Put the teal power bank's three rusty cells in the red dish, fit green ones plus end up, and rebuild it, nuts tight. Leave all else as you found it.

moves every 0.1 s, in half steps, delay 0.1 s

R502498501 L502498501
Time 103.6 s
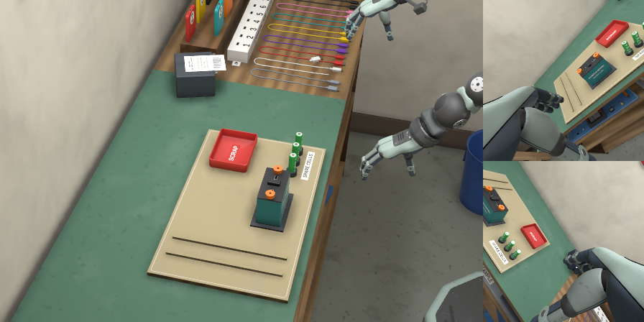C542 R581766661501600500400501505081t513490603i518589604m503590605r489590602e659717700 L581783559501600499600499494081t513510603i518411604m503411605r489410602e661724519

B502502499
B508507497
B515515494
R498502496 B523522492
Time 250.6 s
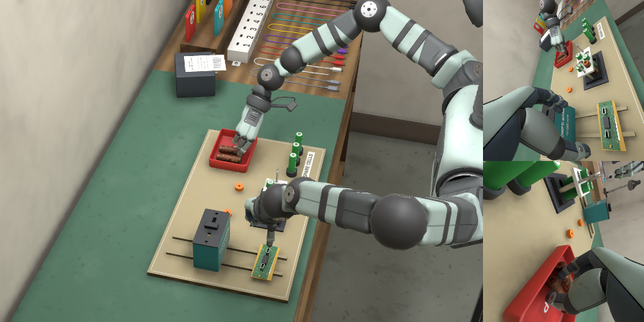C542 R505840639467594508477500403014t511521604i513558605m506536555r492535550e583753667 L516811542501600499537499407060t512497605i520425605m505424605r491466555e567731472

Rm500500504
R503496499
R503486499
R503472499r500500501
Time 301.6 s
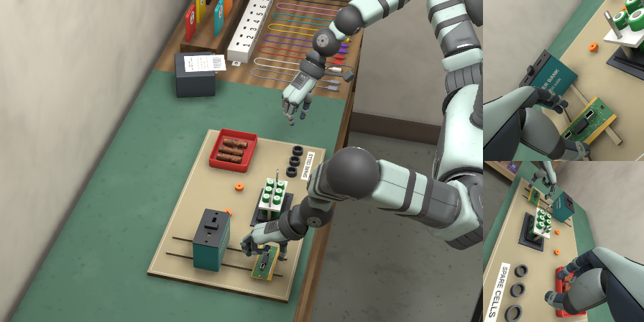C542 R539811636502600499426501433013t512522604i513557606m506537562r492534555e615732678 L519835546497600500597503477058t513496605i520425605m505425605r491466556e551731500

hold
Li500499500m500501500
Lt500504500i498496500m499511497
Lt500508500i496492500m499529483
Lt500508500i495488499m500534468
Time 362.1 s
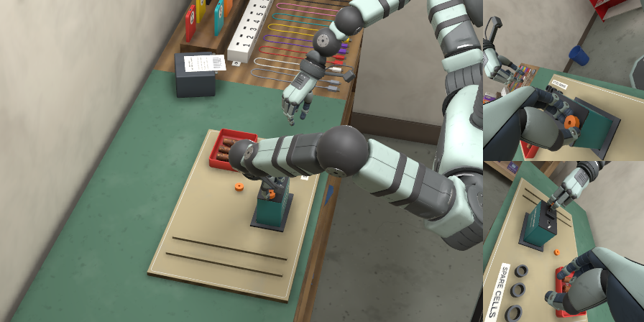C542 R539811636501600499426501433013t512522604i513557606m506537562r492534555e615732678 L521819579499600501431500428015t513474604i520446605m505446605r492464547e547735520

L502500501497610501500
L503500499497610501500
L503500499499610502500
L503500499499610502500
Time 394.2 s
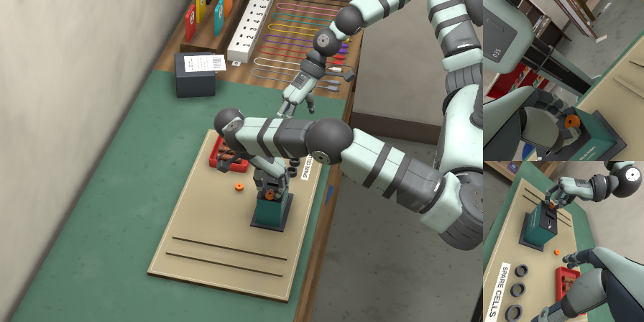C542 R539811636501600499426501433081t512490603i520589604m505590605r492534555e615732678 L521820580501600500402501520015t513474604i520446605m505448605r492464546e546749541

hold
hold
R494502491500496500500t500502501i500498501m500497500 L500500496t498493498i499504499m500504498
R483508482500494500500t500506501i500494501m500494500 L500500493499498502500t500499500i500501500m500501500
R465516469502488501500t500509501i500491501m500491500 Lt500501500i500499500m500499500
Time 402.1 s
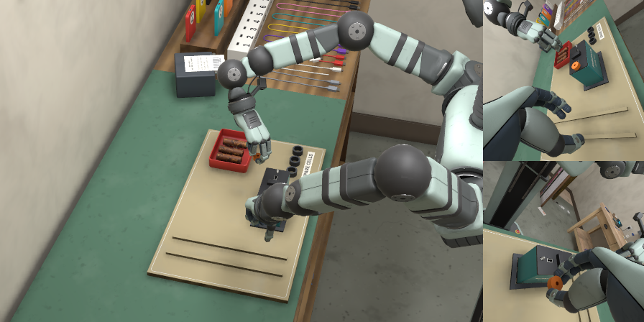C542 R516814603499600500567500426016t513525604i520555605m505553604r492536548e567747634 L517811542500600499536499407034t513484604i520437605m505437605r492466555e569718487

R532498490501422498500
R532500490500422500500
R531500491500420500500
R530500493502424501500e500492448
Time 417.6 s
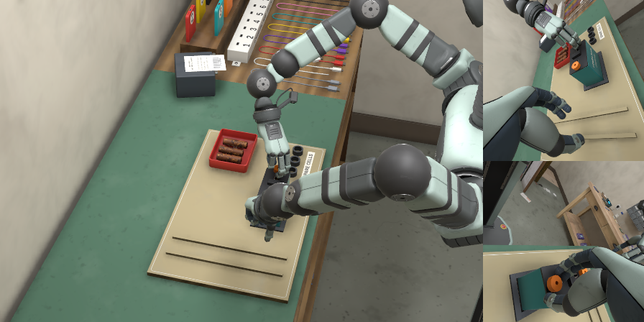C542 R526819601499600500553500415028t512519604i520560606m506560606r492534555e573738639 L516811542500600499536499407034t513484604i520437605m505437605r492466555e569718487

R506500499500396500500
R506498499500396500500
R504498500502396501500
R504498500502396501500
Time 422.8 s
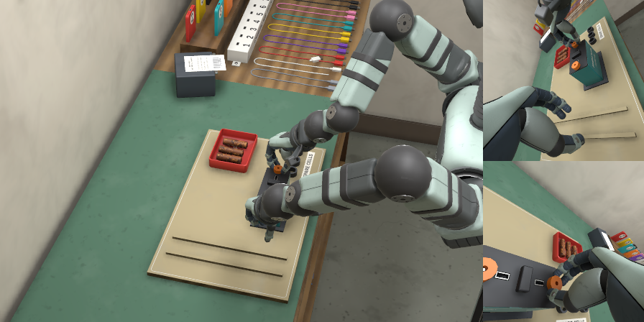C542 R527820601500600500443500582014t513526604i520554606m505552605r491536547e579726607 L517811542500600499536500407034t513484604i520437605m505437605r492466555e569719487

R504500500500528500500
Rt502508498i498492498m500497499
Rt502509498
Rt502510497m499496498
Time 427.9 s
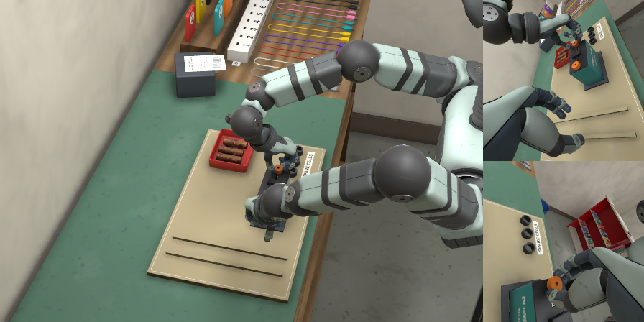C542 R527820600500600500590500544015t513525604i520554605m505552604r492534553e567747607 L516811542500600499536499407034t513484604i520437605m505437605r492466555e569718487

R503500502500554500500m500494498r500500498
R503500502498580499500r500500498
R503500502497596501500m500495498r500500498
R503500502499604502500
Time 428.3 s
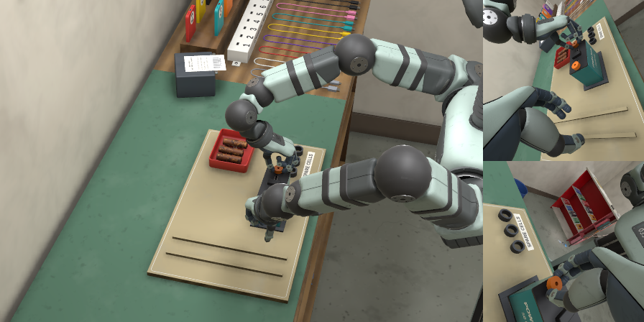C542 R527820600500600500600500499015t512525604i520553605m505552605r492534551e566746620 L516811542500600499536500407034t513484604i520437605m505437605r492466555e569718487

R503500502500606500500r500500498
R503500502498606499500
R503500502497604501500
R503500502497604501500r499501499
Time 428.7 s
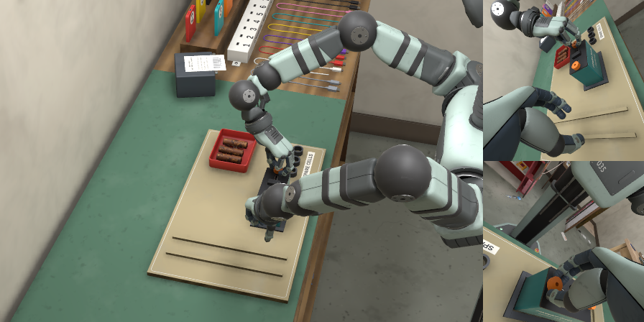C542 R527820600500600500570500428015t512525604i519553605m505552605r492534549e571739636 L517811542500600499536500407034t513484604i520437605m505437605r492466555e569718487

R503500502500606500500
R503500502500606500500e548468563
R503500502499604502500
R503500502499604502500t503512496r500501499
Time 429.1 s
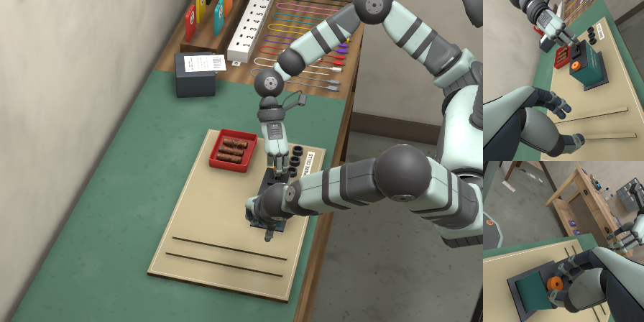C542 R527820600500600500498500400015t511525604i519553605m505552605r491535548e582731649 L517811542500600499536500407034t513484604i520437605m505437605r492466555e569719487

R503500502498606499500
R503502502498606499500
R504502500500604500500
R504500500500604500500
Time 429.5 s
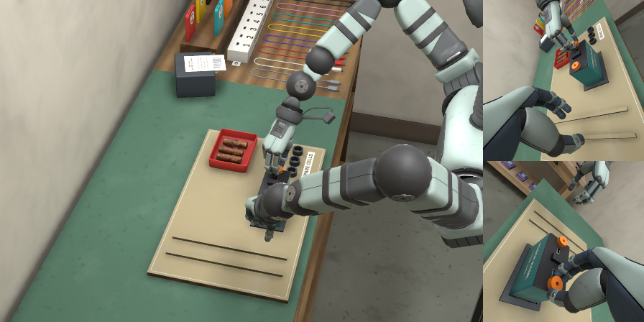C542 R527820601501600499428500431015t512526604i520554605m505553605r491536547e588724649 L517811542500600499536499407034t513484604i520437605m505437605r492466555e569718487

R504500500500604500500t502511497i499493498r500501500
R506500499500604500500
R506500499500602500500
R506502499500602500500
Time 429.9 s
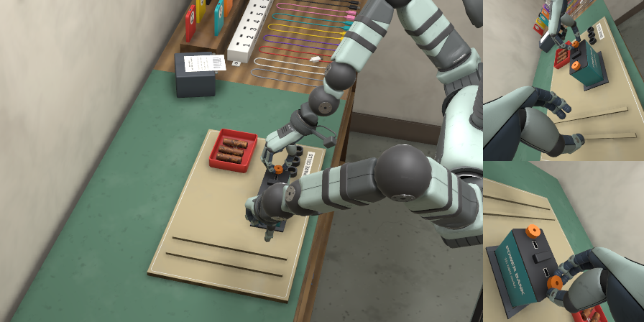C542 R527820601500600499400500510015t513526604i520554606m505553605r491537547e586718629 L516811542500600499536499407034t513484604i520437605m505437605r492466555e569718487

R504502500500606500500
R504500500500608500500
R504500500500602500500e464546430
R504502500500584500500e461550461
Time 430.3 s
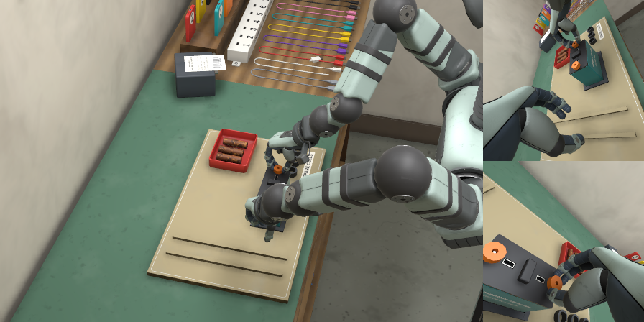C542 R527820601500600500429500570015t513526604i520554606m505552605r491537547e581723609 L516811542500600499536500407034t513484604i520437605m505437605r492466555e569718487

R504502500498562499500
R504500500500532500500
hold
hold
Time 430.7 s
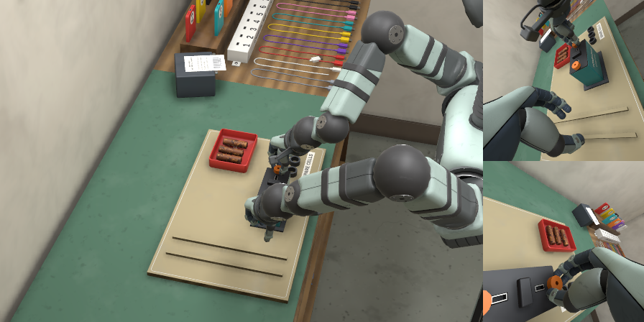C542 R527820600499600500460500592015t513526604i520554605m505552605r491537547e578728605 L516811542500600499536499407034t513484604i520437605m505437605r492466555e569718487

hold
hold
R503500502t501507498i499495498m500496499
R503500502500498500500t500502500i500498500m500499500
R503498502500494500500t500499500i500501500m500501500
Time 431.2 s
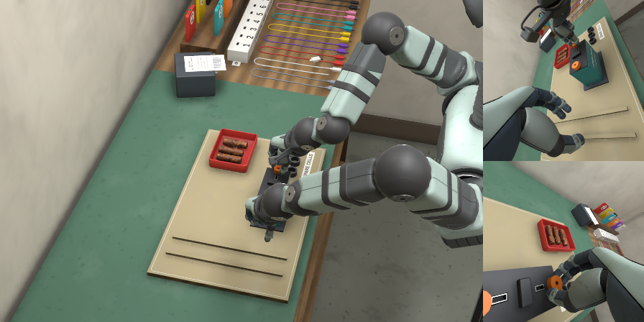C542 R528820601499600500459500591015t513526604i520554605m505552605r491537547e578728605 L516811542500600499536499407034t513484604i520437605m505437605r492466555e569718487

R504498500500488500500
R504500500500470500500t500499500i500501500m500501500
R503498502500450500500i500501500m500501500
R501498503500426500500t500497500i500503500m500504500
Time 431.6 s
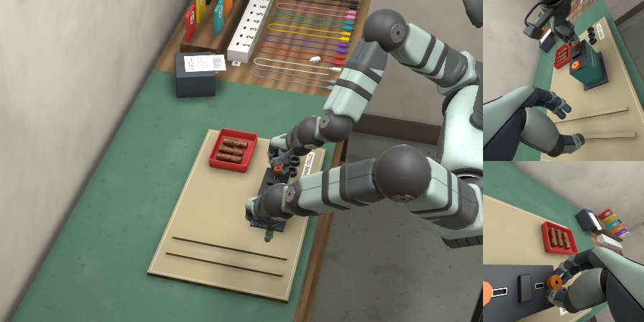C542 R528820600500600500445500583019t513524604i520557606m505554605r491537547e579724609 L516811542500600499536500407034t513484604i520437605m505437605r492466555e569718487

R501498503500406500500t500496500i499504500m500505500
R501498503500398500500t500497500e520480600
R501498503500396500500t500498500i500501500m500503500r500499503
R501500503502398501500m500501500r500498505
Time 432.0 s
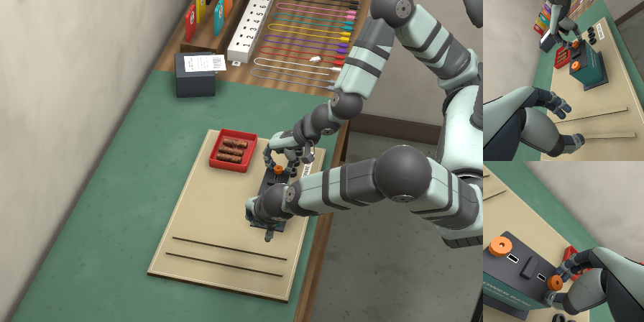C542 R528820600501600500404501529026t513521604i519560606m505559605r491537547e584720628 L517811542500600500536500407034t513484604i520437605m505437605r492466555e569719487

R501500503502400501500t499499500r500498505
R501500503500398500500r500498505
R502498501500396500500t500499500r500499504
R500498500502394501500t500499500
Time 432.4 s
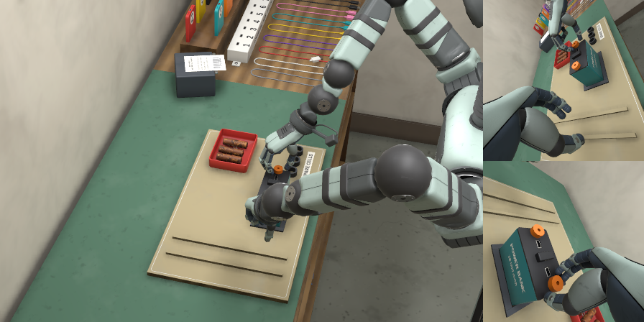C542 R527820601500600500410500455027t513520604i520560606m505559605r491534553e588725650 L517811542500600499536499407034t513484604i520437605m505437605r492466555e569719487

R500500500502394501500
R500500500500394500500
R501498498500396500500
R503498499502396501500
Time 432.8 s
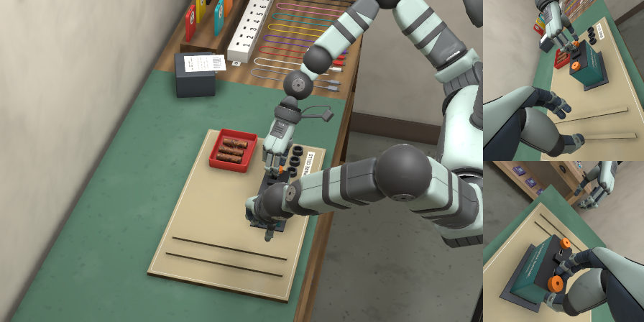C542 R527820601500600500468500405028t513519604i520560606m505559605r491534555e583731652 L517811542500600499536499407034t513484604i520437605m505437605r492466555e569718487

R503500499502396501500
R504500498500394500500
R506500499501394498500
R506498499503396499500
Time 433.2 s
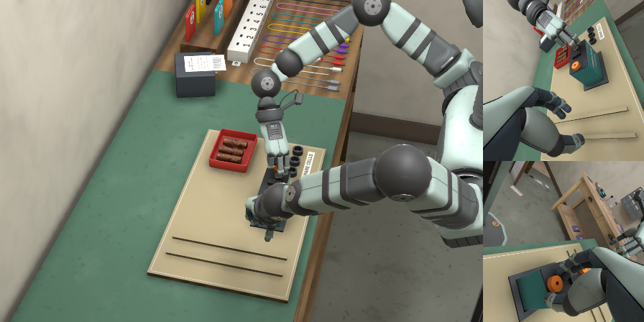C542 R527820600499600499544500410028t513519604i520560606m505559605r491534555e573738639 L517811542500600499536499407034t513484604i520437605m505437605r492466555e569718487

R506498499502396501500
R506498499500396500500
R504498500501396498500
R504498500502396501500e488520414
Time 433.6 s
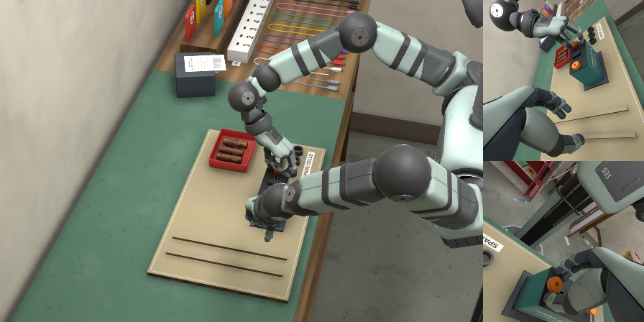C542 R527820600500600499597500477028t513519604i520560606m505559605r491534555e567745622 L517811542500600499536499407034t513484604i520437605m505437605r492466555e569718487

R504500500502400501500
R506498502502416501500
R506498502500436500500e500514455
R505498503500464500500
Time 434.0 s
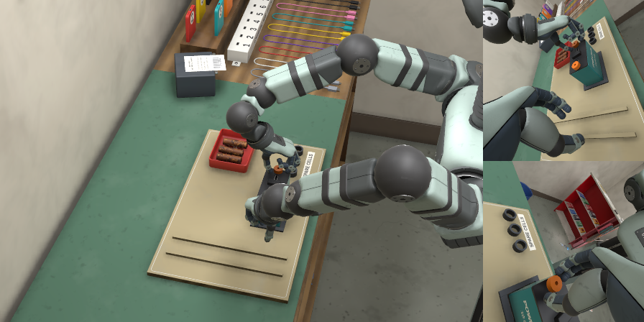C542 R527820600500600500594500534028t513519604i520560606m505559605r491534555e567746608 L517811542500600500536500407034t513484604i520437605m505437605r492466555e569718487

R502500504500488500500
R502498504500498500500
hold
R504500500t500501500i500497499m500499500
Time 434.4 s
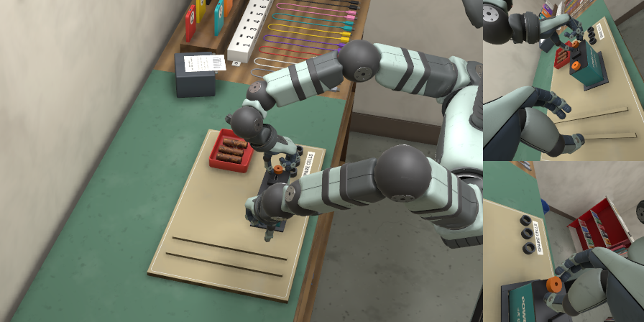C542 R527820600500600500590500544028t513519604i520560606m505559605r491534555e567746607 L516811542500600499536499407034t513484604i520437605m505437605r492466555e569718487

Rt500504500i500493499m500495500
Ri500494500
Rt500504500i500496500m500495500
Rt500504500i500497500m500496500
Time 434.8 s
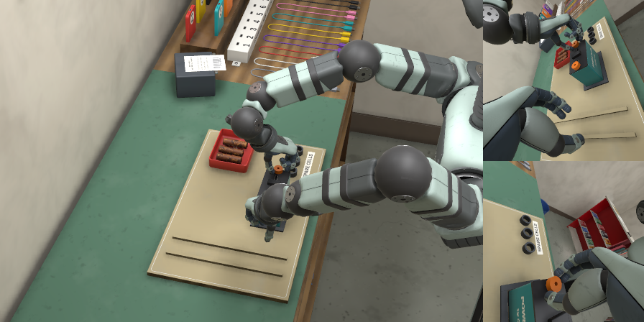C542 R527820600500600500590500544020t513522604i520554605m505555605r491534555e567746607 L517811542500600499536500407034t513484604i520437605m505437605r492466555e569718487

Rt500499500i500499500m500499500
Rt500504499i499497499m500499499r500500499
Rt501506499i499496499m500498499r500500497
R503498502500502500500t501508498i499495499m500497499
R502500501500522500500
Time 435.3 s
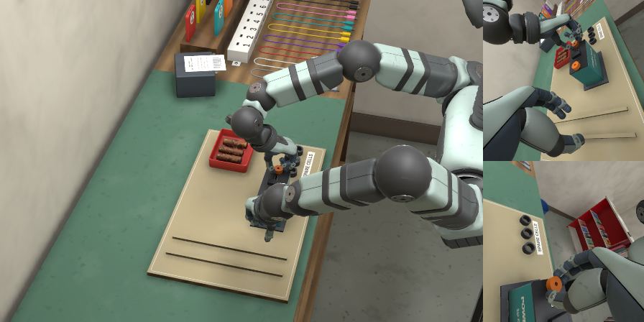C542 R527820600500600500590500544017t513524604i520553605m505552605r491534553e567746607 L516811542500600499536499407034t513484604i520437605m505437605r492466555e569718487

R502500501499546502500t501508498i500495499m500497499r500500498
R503500502499572502500i499494498r500500498
R503500502498594499500r500500498
R503500502498604499500r500501498
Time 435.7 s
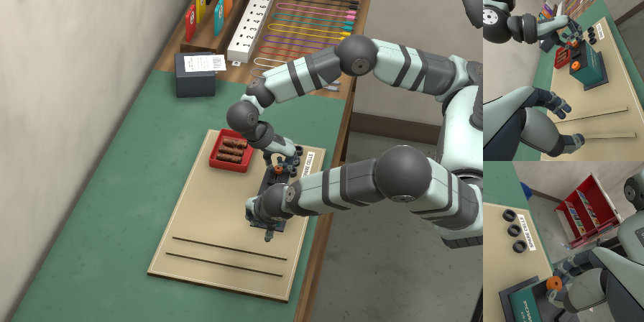C542 R527820600500600500600500505016t512524604i520553605m505552605r491534551e566746618 L517811542500600499536500407034t513484604i520437605m505437605r492466555e569718487

R503500502500604500500r500501498
R503500502500604500500
R503500502497606501500t502510498m500496499r500501498
R502500504497606501500t503512497i499494498m500496498
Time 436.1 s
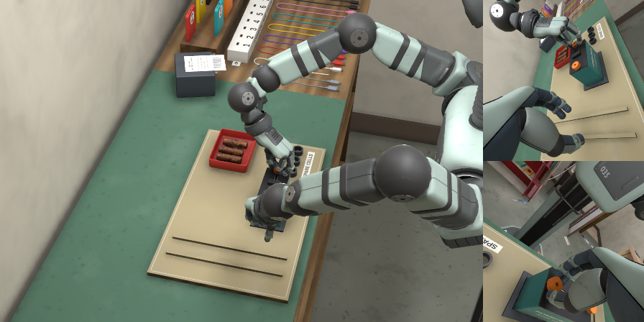C542 R527820600500600500574500433016t512524604i520552605m505551605r491535549e571740635 L516811542500600499536500407034t513484604i520437605m505437605r492466555e569718487

R502500504499606502500
R503500502500604500500r500501499
R503500502498604499500m499495498
R503500502497606501500e544472547
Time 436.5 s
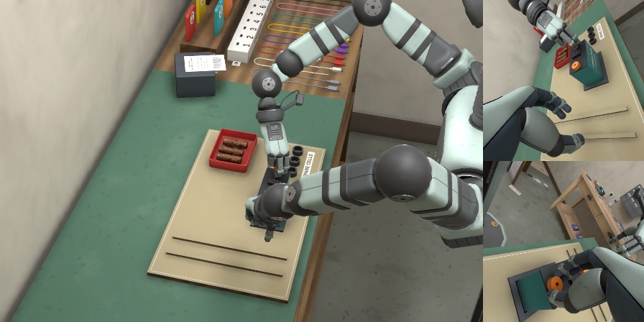C542 R527820600500600500505500400015t511525604i520552605m506552604r491536547e581732648 L517811542500600499536500407034t513484604i520437605m505437605r492466555e569719487

R505500503499606502500
R506500502500604500500
R506500502500606500500
R504500500500606500500
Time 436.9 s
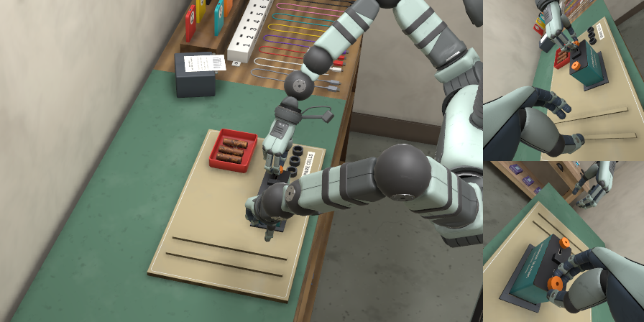C542 R527820600501600500432500426015t512525604i520553605m505552604r491536547e588725650 L517811542500600499536499407034t513484604i520437605m505437605r492466555e569718487

R504500500500604500500
R504500500500602500500
R506500499500602500500
R506500499500602500500
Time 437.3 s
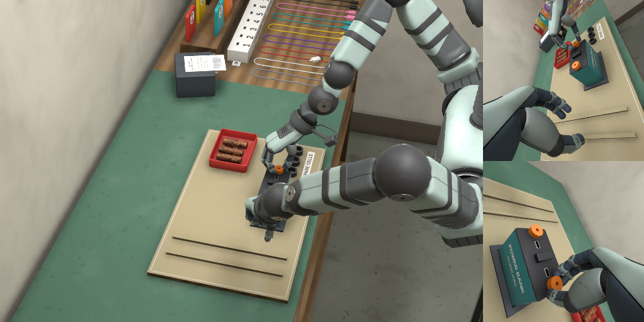C542 R527820601501600499400501495015t512525604i520553605m505552604r491536547e586718631 L516811542500600499536499407034t513484604i520437605m505437605r492466555e569718487

R504500498500604500500
R503500499500606500500
R504502500500606500500e467544420
R506502499500592500500e462552452
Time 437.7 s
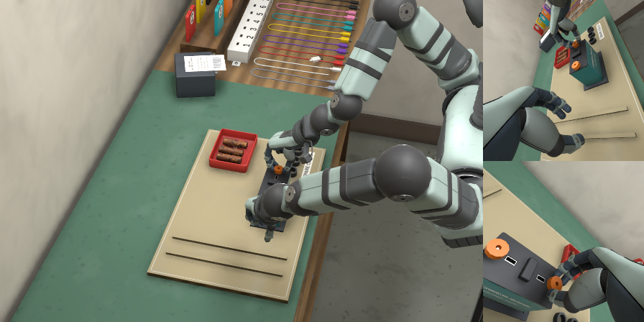C542 R527820601500600499425500566015t512525604i520553605m505552604r491536547e581722610 L517811542500600499536499407034t513484604i520437605m505437605r492466555e569718487

R506500499500570500500
R504500500500540500500
Rt503509497m500496498
R506500499501502498500t502507498m500497499
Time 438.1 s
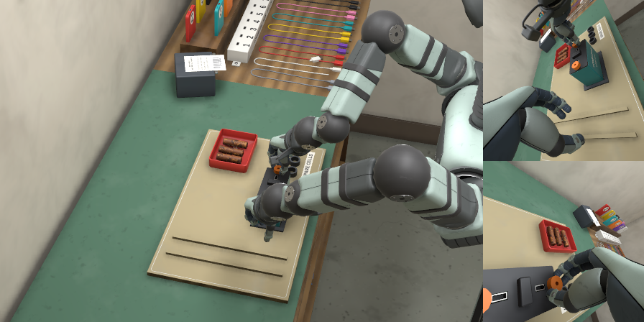C542 R527820601499600500459500591015t513525604i520553605m505552604r491536547e578728605 L516811542500600499536499407034t513484604i520437605m505437605r492466555e569718487

R504500500i499494498
R504500500500500500500t501508498i499493498
Rt501509497m500496498
Rt501510497i499492498m500495498
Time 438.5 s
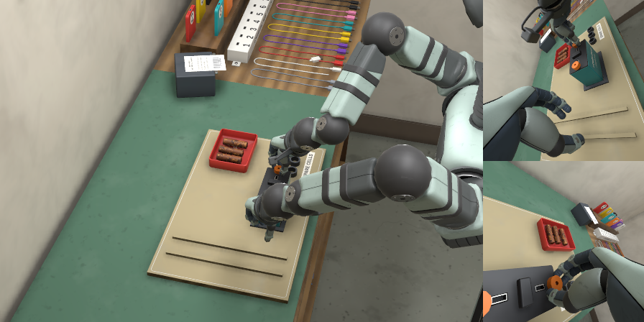C542 R528820601500600500460500592015t513525604i520554605m505552604r491536547e578728605 L516811542500600499536499407034t513484604i520437605m505437605r492466555e569718487

Rt501509498i499493499m500496499
Rt500503499i499497499m500498499
R502498501500498500500t500499500i500500499m500501500
R502498501500494500500i500500499
R503498502500490500500t500499500i500501500m500501500
R503498502500474500500t500499500m500501500
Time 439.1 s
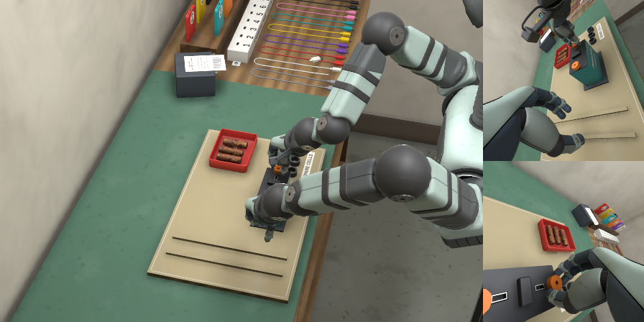C542 R528820601500600500457500590018t513524604i521555605m505553605r491536547e578727605 L516811542500600499536499407034t513484604i520437605m505437605r492466555e569718487

R502498501500454500500t500497500i500502500m500502500
R502498501500428500500t500496500i500503500m500503500
R501498503500404500500t500497500e518470580
R502498504500394500500t500499500m500502500
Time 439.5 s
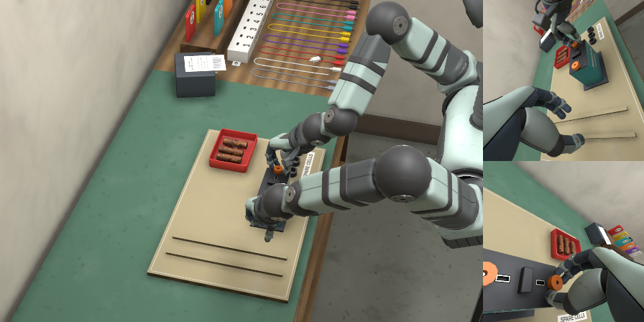C542 R528820600500600500424500565023t513521604i520558605m505556605r491536547e581721616 L517811542500600500536500407034t513484604i520437605m505437605r492466555e569718487

R502500504500394500500m500502500r500499502
R501500503500396500500t500499500m500502500r500498505e527494600
R500498500502398501500r500498505e526502590
R500496500501396503500m500502501r500499505
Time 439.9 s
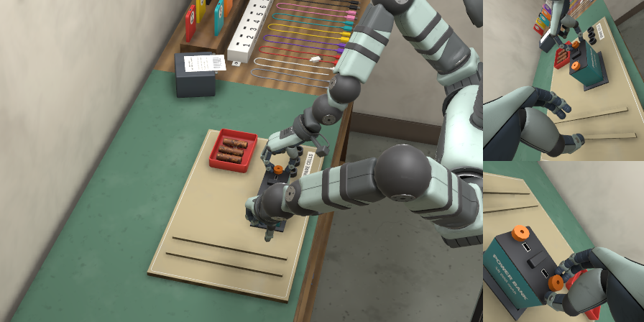C542 R527821601501600500400501492026t513520604i520559605m505558605r491535550e587719637 L516811542500600499536499407034t513484604i520437605m505437605r492466555e569719487

R502500501500392500500t500499501r500499504
R501500503500390500500
R499500502500388500500
R500500500502388501500r500500501
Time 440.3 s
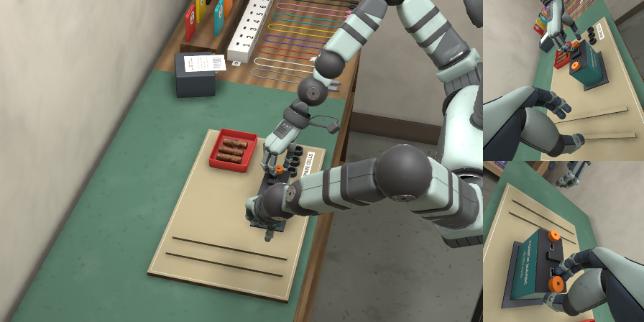C542 R527820601500600500436500423028t513519605i520559605m505560606r491533555e586727651 L517811542500600499536499407034t513484604i520437605m505437605r492466555e569718487

R501500498502388501500
R502498497500388500500
R503500499500390500500
R504500500502390501500
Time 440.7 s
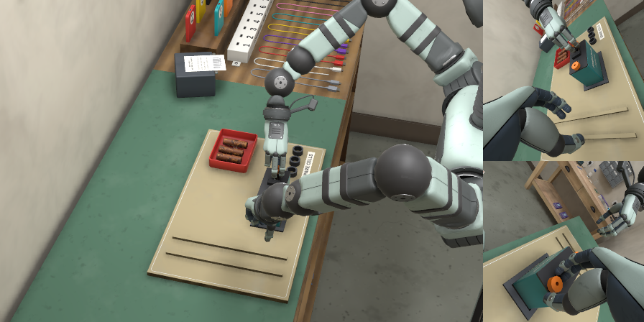C542 R527820600500600499514500401028t513519605i520559605m505560606r491533555e577735644 L517811542500600499536499407034t513484604i520437605m505437605r492466555e569718487

R506498499503390499500
R506498499503390499500
R506500499503390499500
R504500500501402498500
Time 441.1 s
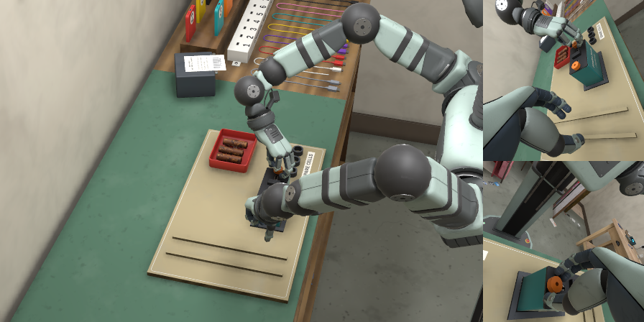C542 R527820600499600500582500443028t513519605i520559605m505560606r491533555e568744628 L516811542500600499536499407034t513484604i520437605m505437605r492466555e569718487

R504498500500424500500
R505498503500452500500
R505498503502478501500
hold
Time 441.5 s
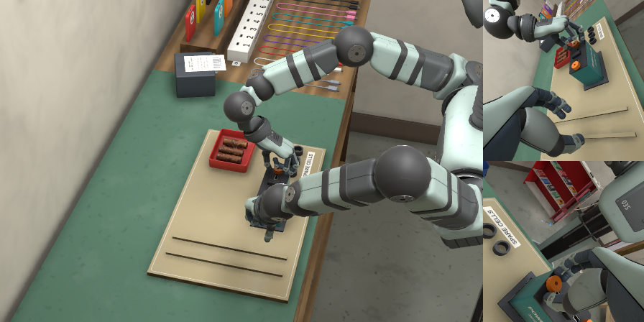C542 R527820600500600500599500489028t513519605i520559605m505560606r491533555e566747620 L517811542500600499536500407034t513484604i520437605m505437605r492466555e569718487

hold
hold
Rt500505500i499496500m500496500
Rt500506500i499494500m500494500
Rt500506500m501494500
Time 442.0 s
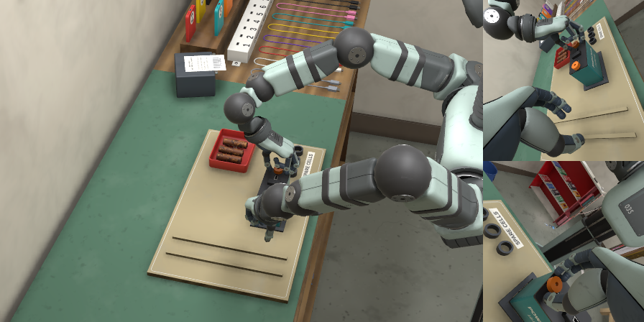C542 R527820600500600500599500489021t513522605i520556606m505557606r491533555e566747620 L516811542500600499536499407034t513484604i520437605m505437605r492466555e569718487

Rt500502499i500499499m500498499
Rt500506498i500498499m500498498r500500499
Rt501510497i500496499m500497498r500500497
R503498502498512499500t500506499i500498500m500499500
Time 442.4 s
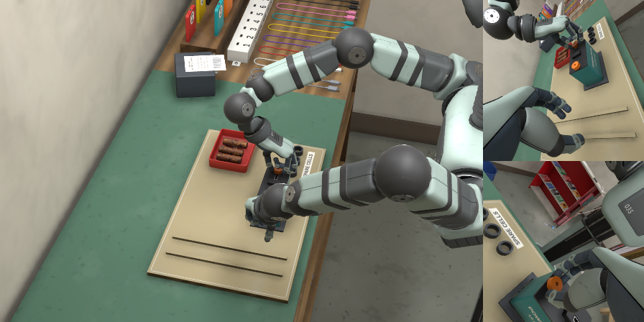C542 R527820600500600500599500489017t513525604i520554605m505553604r491533554e566747620 L516811542500600499536499407034t513484604i520437605m505437605r492466555e569718487

R503498502498534499500t500506499i500497500m500499500
R503500502500562500500t501507498i499496499m500498499r500500498
R503500502500588500500t502509498m500497499r500500498
R503500502499602502500r500500498
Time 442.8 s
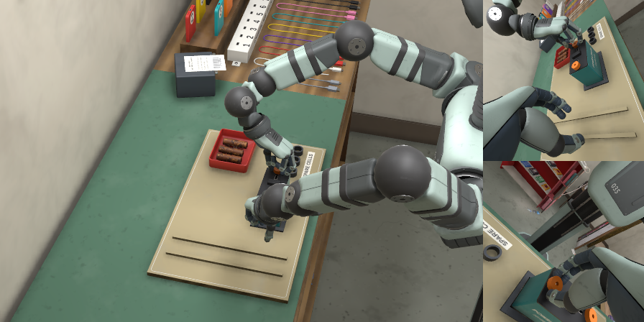C542 R527820600500600500586500449016t512525604i520554605m505553604r491534551e568744629 L516811542500600499536500407034t513484604i520437605m505437605r492466555e569718487

R503500502499604502500t502510497i499495498m500496499r500501498
R503498502498604499500t503511497r500501498
R503498502498606499500t503512496i499494498m500495498r500501498e544464568
R503500502499606502500t503513496i499493498r500501498
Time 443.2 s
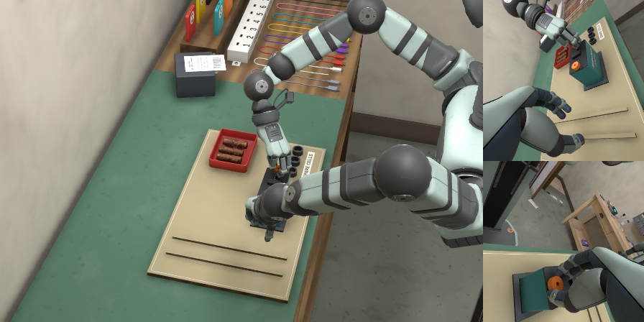C542 R527820600501600500524500403015t512525604i520553605m505553605r491535549e576735643 L516811542500600499536499407034t513484604i520437605m505437605r492466555e569718487

R503500502499604502500t503514496m500494498
R503498502497604501500r500501499
R503498502498606499500r500501499
R503500502500596500500
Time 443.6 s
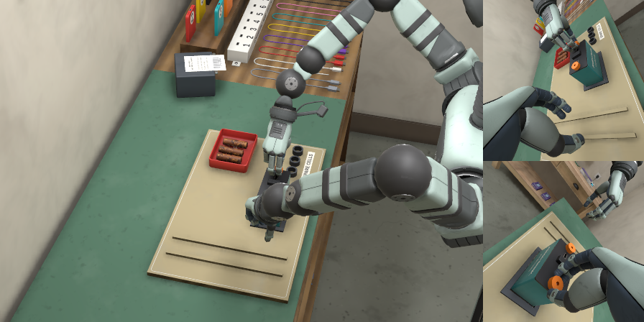C542 R527820601501600499448500414015t512526604i520554605m506553605r491536547e586727651 L517811542500600499536499407034t513484604i520437605m505437605r492466555e569718487

R503500499500582500500e511478486
R503498499500572500500
R503498499500568500500
R503500499500568500500
